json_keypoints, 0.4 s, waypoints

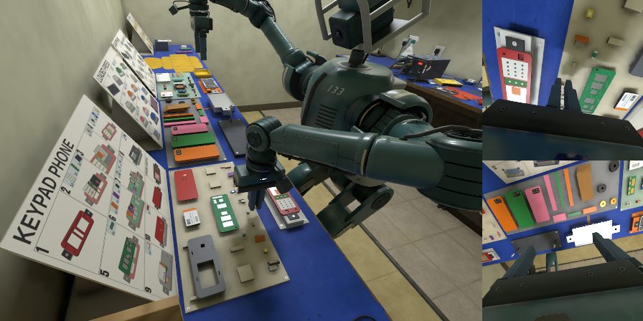R 433 -348 280, 0 0 -100, 0 -100 0, 110. L 399 216 37, 0 0 -100, 100 1 0, 8. Base. Camera 580 596 480, -27 -76 -59, -95 30 5
{"right": {"points": [433.3, -348.3, 399.6, 433.3, -283.2, 279.6, 433.3, -413.2, 279.5]}, "left": {"points": [398.8, 216.5, 156.9, 413.1, 216.1, 37.0, 385.4, 215.9, 36.9]}, "base": [0.0, 0.0, 0.000]}

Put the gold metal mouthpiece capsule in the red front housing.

{"right": {"points": [432.9, -348.0, 399.9, 432.9, -282.9, 279.9, 432.9, -412.9, 279.9]}, "left": {"points": [328.2, 243.5, 163.0, 341.4, 243.1, 43.1, 315.8, 242.9, 43.0]}}
